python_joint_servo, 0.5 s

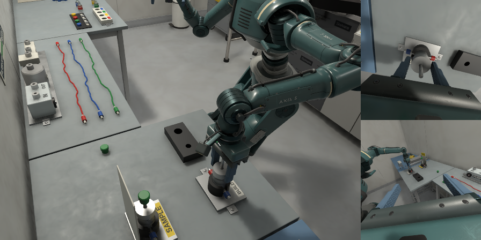R joints 32 24 -1 121 -80 83 -30, 403 -93 307, 11 98 -17, 99 -10 4, 110. L joints 66 103 -77 97 94 -79 -163, 295 589 89, 0 0 -100, 40 -92 0, 53. Torso joints 401. Base. Camera 453 1041 650, -8 -76 -65, -100 8 2
right.servo_j([0.559, 0.422, -0.016, 2.104, -1.390, 1.446, -0.524])
right.gripper.move(0.110)
left.servo_j([1.148, 1.804, -1.338, 1.687, 1.643, -1.379, -2.844])
left.gripper.move(0.053)
torso.move(0.401)
base.move(0.000, 0.000, 0.000)

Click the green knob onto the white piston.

left.servo_j([1.162, 1.813, -1.293, 1.692, 1.649, -1.436, -2.849])
left.gripper.move(0.056)
